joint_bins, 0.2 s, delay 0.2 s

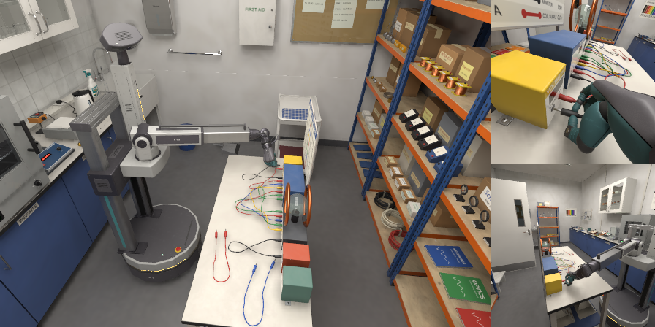R joints -14 86 273 -45 -78 126, 873 59 32, 46 -4 -89, -10 -99 0, 0, tips 16 36 104, 20 57 103, 7 33 70, -8 29 64, -17 31 57. Torso joints 611. Base. Camera 761 -1453 1152, -5 81 -59, 100 7 1

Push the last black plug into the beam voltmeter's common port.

127 128 123 128 128 128 0 128 128 128 128 128 128 128 128 128 128 128 128 128 128 128 128 128 128 128
